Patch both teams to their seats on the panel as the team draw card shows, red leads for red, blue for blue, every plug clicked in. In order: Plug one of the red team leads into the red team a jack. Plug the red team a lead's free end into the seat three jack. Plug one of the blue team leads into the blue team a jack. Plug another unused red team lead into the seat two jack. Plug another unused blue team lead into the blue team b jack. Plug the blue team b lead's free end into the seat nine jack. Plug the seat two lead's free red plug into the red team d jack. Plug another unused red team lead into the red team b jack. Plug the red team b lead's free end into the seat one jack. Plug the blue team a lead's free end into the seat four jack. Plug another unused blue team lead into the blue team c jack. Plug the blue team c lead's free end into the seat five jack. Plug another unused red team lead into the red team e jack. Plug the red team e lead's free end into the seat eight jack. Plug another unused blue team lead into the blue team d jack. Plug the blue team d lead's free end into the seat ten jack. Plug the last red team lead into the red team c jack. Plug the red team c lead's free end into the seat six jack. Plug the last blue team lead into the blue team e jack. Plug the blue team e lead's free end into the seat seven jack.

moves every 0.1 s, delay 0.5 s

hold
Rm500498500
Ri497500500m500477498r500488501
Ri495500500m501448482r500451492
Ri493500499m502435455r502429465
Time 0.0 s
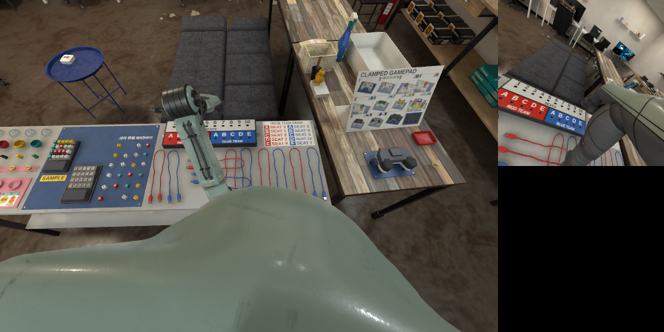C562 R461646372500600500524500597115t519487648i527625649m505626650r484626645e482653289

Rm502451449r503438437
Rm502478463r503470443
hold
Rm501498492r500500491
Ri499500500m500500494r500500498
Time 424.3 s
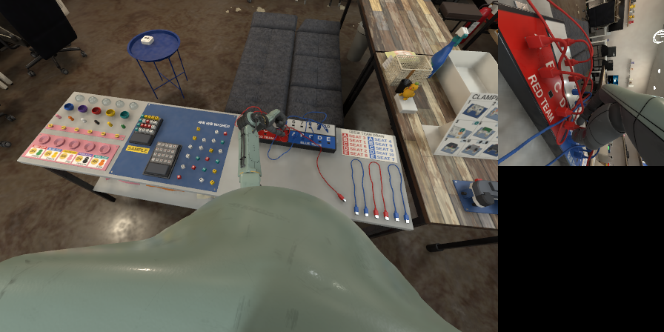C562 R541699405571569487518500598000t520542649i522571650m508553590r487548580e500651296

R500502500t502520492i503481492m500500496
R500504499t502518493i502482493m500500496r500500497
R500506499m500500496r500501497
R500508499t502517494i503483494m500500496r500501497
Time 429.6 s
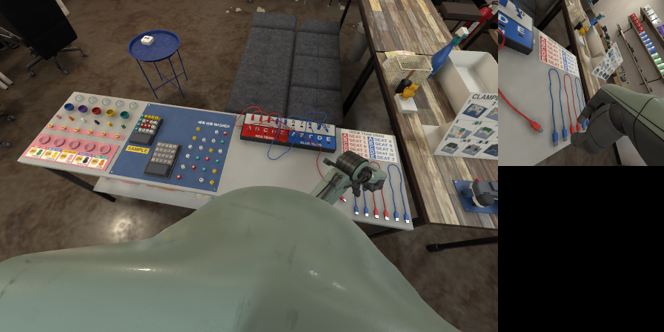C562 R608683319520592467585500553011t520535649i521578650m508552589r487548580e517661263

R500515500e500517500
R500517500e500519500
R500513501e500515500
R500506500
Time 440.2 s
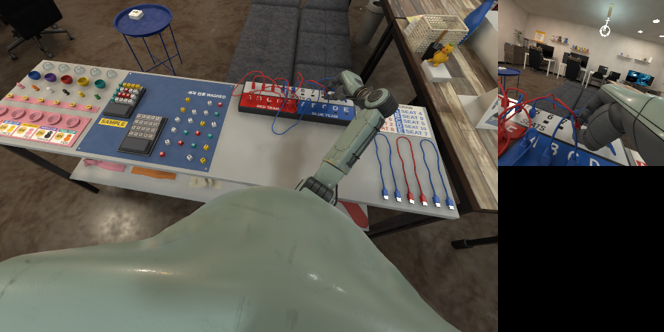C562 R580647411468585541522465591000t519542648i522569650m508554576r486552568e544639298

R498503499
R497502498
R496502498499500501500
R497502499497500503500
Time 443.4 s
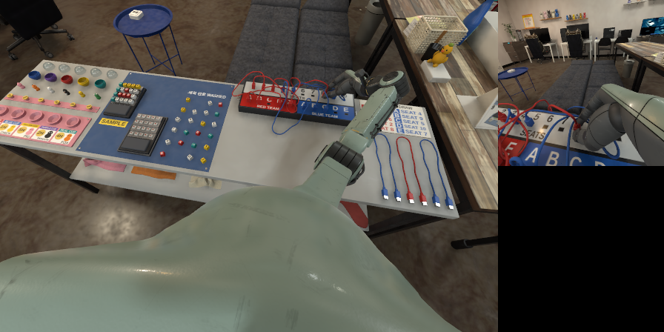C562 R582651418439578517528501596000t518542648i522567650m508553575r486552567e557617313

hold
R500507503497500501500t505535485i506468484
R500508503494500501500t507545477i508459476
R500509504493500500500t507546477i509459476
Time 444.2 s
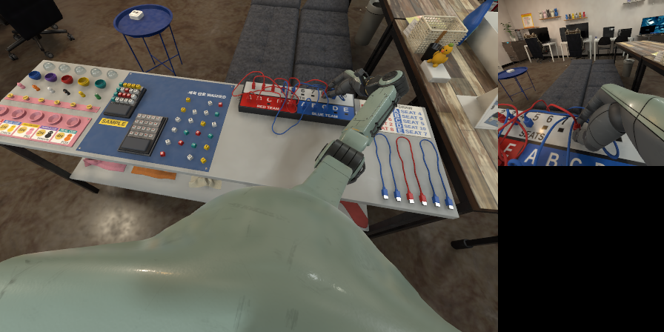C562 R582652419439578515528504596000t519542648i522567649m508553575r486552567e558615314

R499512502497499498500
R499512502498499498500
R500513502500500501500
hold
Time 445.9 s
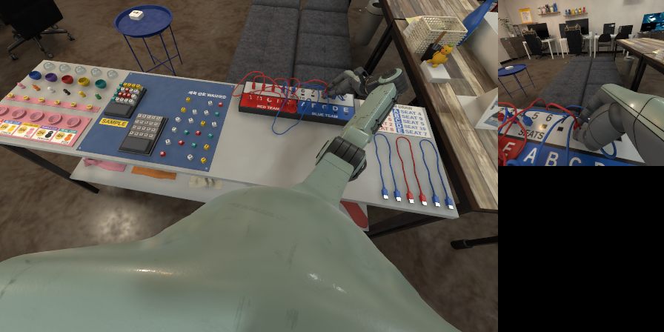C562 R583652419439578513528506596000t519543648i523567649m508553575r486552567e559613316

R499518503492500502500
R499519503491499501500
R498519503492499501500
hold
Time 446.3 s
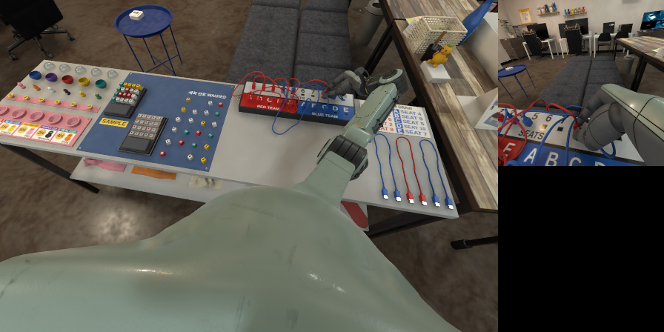C562 R583653419439578513528506596000t519543648i523567649m508553575r486552567e559612316

hold
R499512501499499501500
R499508500501499502500
R500505500502499503500
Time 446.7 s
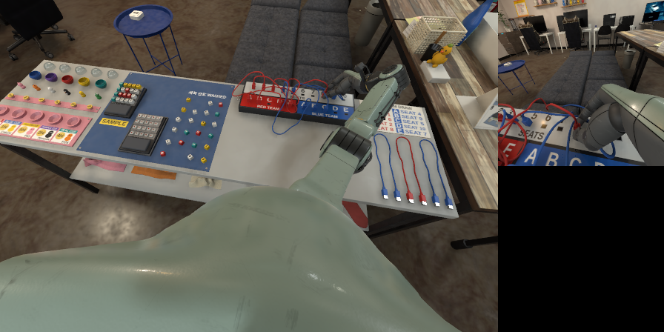C562 R583653420438578507528513595000t518543648i523567649m508553574r486552567e560606319

R500502500502499502500
R500502500
hold
hold
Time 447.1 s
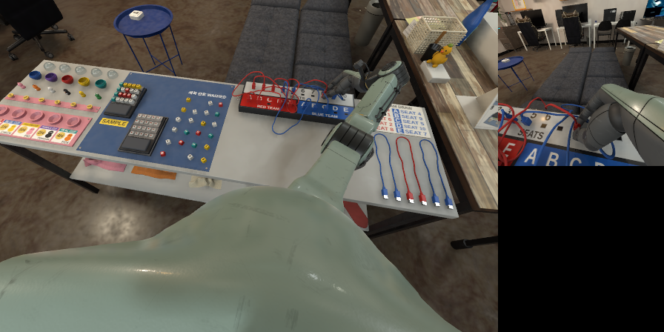C562 R583653420439579505529516595000t518543648i522567649m508553573r486552567e560606320

R500502500t508544477i508459476m500500502r500500501
R500501500t505525490i504477489m500499505r500498505
Rt503501499i500501499m500499510r500499506
R500500500t502492500i498510500m499500514r501496509
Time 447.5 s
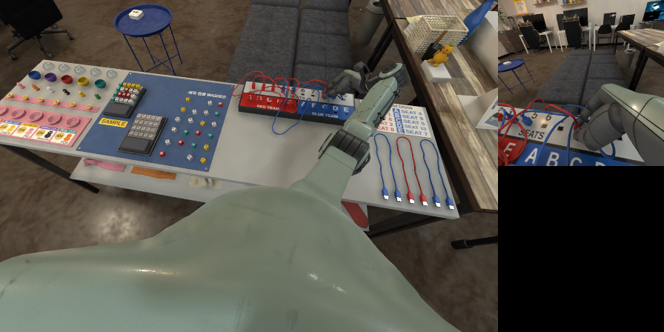C562 R582653418439579508528513595000t517543648i522567650m508553574r486552567e559609317

R499499500t502491500i497510500m499501515r501497510
R500500501500500502500t502491501i497509501m499502513r500499510
R503496502t501496501i498507501m500503509r500501509
R505491502t500500501m500503507r499502507
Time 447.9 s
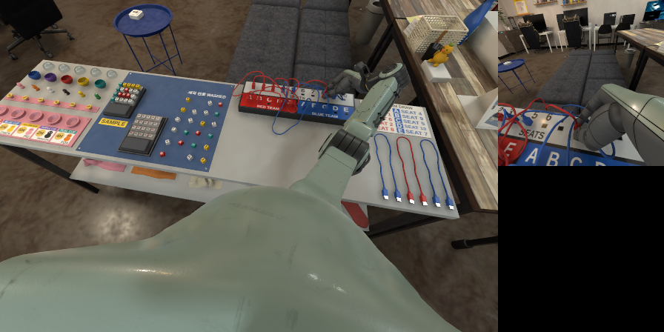C562 R582653418438578508528513595000t517543648i522568650m508553574r486551568e559609317

R510483501i499505500m500503505r500502504
R515475500t500502500
R519468498m500501500r500501498
R521465497m500500498r500499496
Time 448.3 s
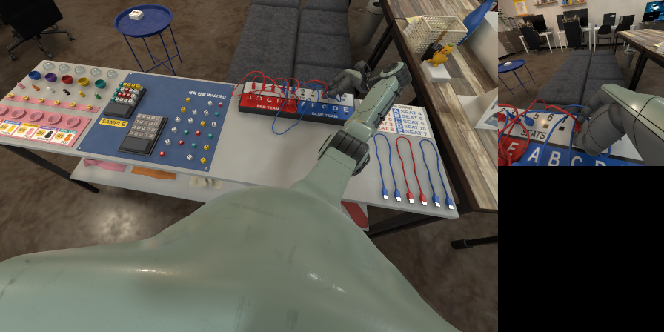C562 R582651418438578508529513595009t519535648i521576650m508551587r487547578e559610317

R523464498i498504501r500499496
R520466498i500499501m500499497r500499497
R513471499i500497500
R509476500i501496500m500499498
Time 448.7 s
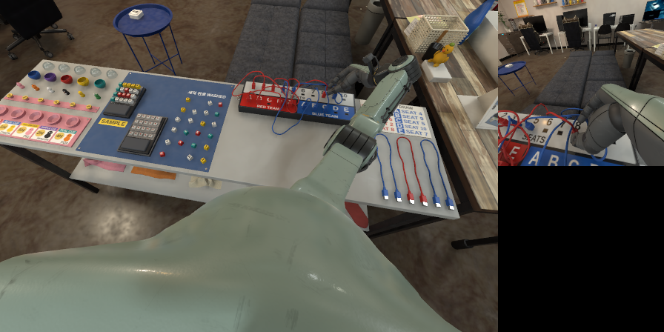C562 R586644418437577508528514595012t519535649i520578650m508554594r487549585e561604317

R505487500
hold
R500500500
hold
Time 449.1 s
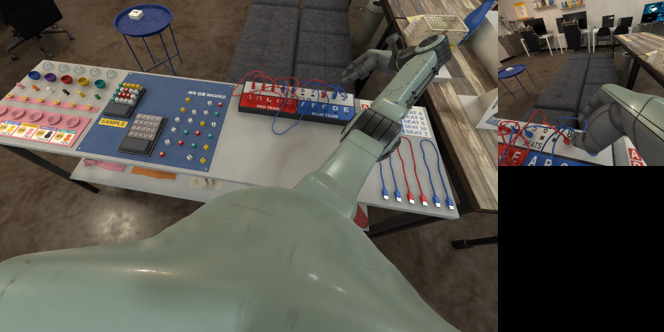C562 R594629416437577508528514595014t520535649i520581650m508554592r487548580e567591319

hold
hold
R500496500e500494500
R500488500e500487500
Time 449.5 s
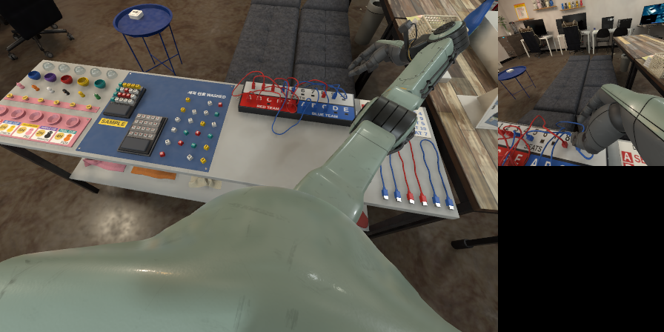C562 R597623416437577508528513595011t520535649i521578650m508553590r487548580e569585319

R500480500e501480500
R500475499e501478500
R500472500e501476500
R500476500e500477500
R499479500e500478500
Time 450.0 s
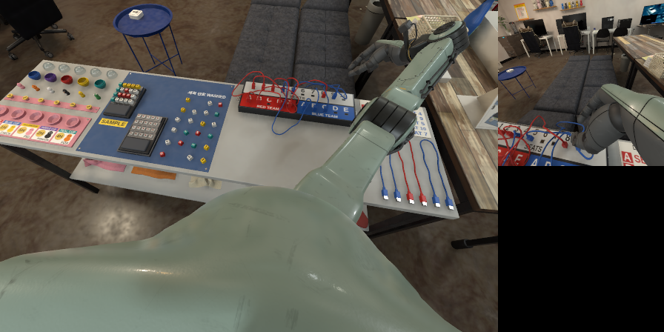C562 R596623416437577508528513595011t520535649i521578650m508553590r487548580e569584319

R499479500e500479500
R500480500e500479500
R500486499e500481500
Re500491500
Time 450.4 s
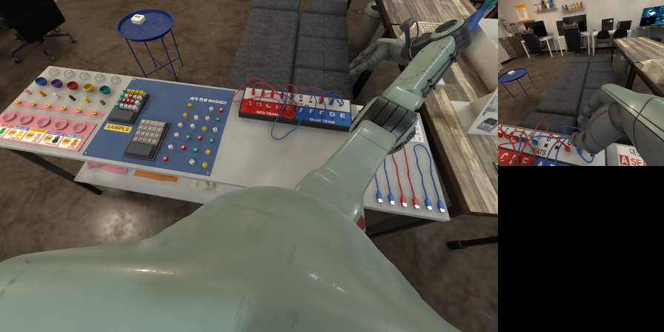C562 R597621416437577508528513595011t520535649i521578650m508553590r487548580e569585319

R500500500
hold
hold
hold
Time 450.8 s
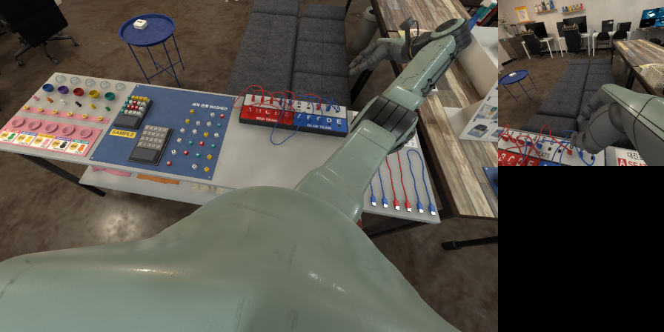C562 R597621416437577508528513595011t520535649i521578650m508553590r487548580e569585319

R502502491499501499500
R504506482498502498500
R504510477497504498500
R504510474496506498500
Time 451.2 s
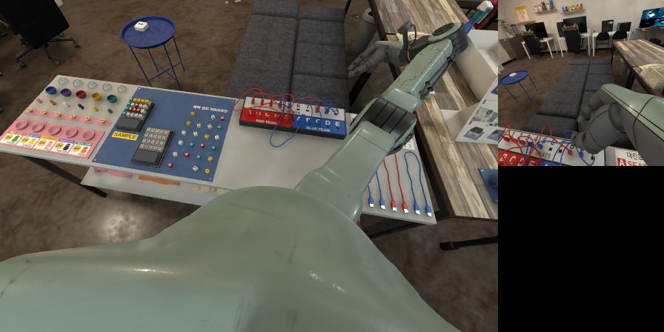C562 R597623416437577508528513595011t520535649i521578650m508553590r487548580e569586319

R503510473495506497500
R504510471494507496500
R506512467493509495500
R506514464491510494500
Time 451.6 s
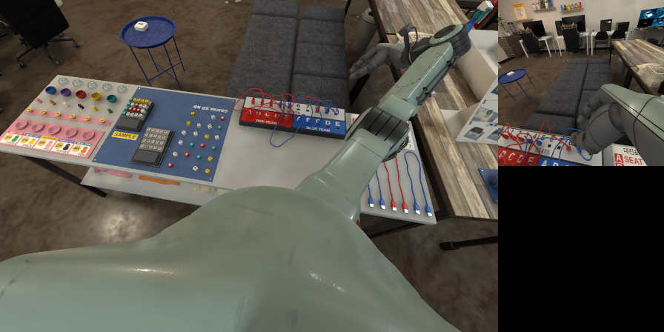C562 R598624412439579508530514594011t520535649i521578650m508553590r487548580e569593317

R506515460489512492500
R507517455488515491500
R508519452486517490500
R508518453485517490500
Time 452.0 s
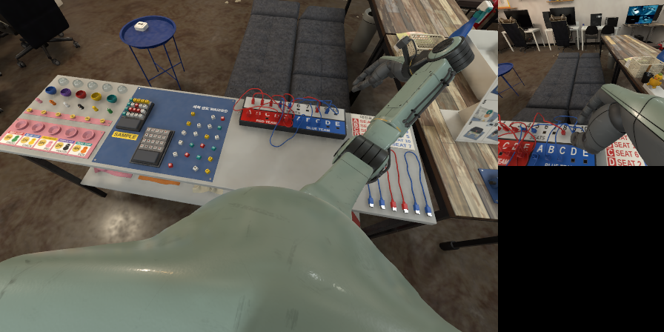C562 R600630398445583508542519588011t520535649i521578650m508553590r487548580e565613308

R508518455486517490500
R507518456486517489500
R507518456485518489500
R508519456485518490500
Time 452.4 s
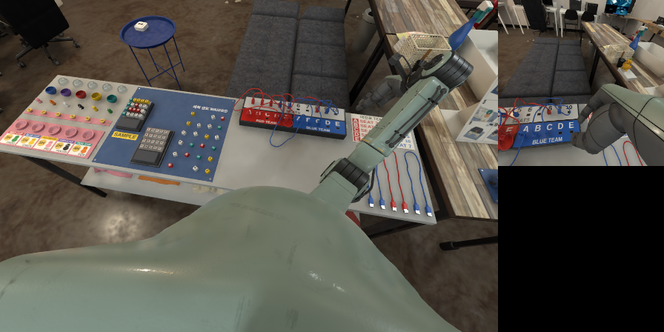C562 R603636382455589506560525576011t520535649i521578650m508553590r487548580e560624302

R508520455485517490500
R508520455485517489500
R508522454485517489500
R509524453485517490500
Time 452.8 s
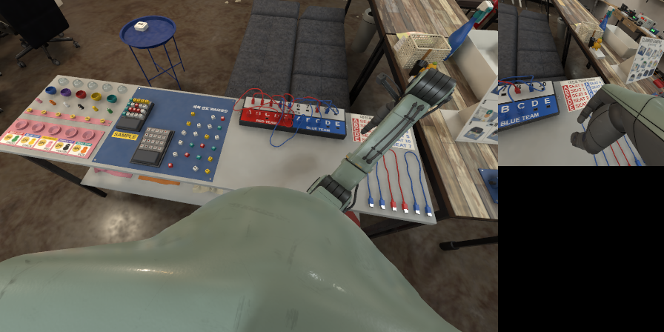C562 R607644361471596498582526551011t520535649i521578650m508553590r487548580e552635296

R509524455487516491500
R509525459488514492500
R508524464490511493500
R506522470492509494500
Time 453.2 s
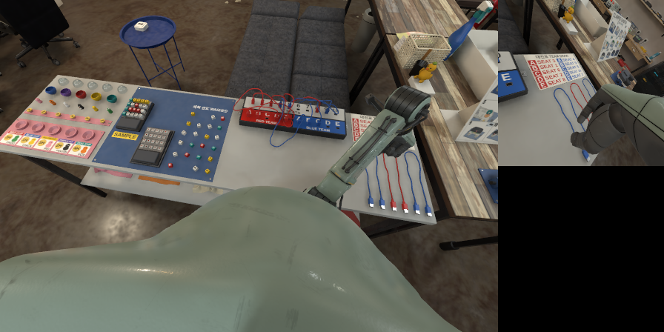C562 R611653340483597484596520521011t520535649i521578650m508553590r487548580e545643291

R505519476494506496500
R504515481496503498500
R503509488
R501504496499501499500
